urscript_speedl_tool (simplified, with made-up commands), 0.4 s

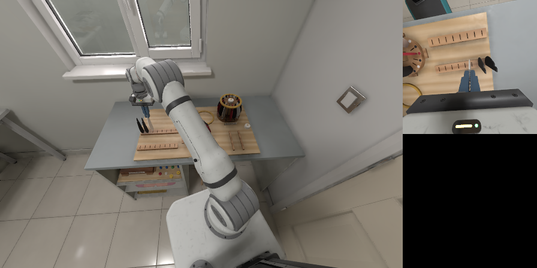R -313 585 601, 1 98 -19, -100 1 0, 2. Base. Head -20 52. Camera 760, 0 78 62, 100 0 0

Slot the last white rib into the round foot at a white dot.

speedl(in_tool([-0.006, -0.125, -0.027, -0.06, -0.11, 1.45]), a=5)
rq_move(255)
set_base([0.000, 0.000, 0.000])
set_head([0.00, 0.00])
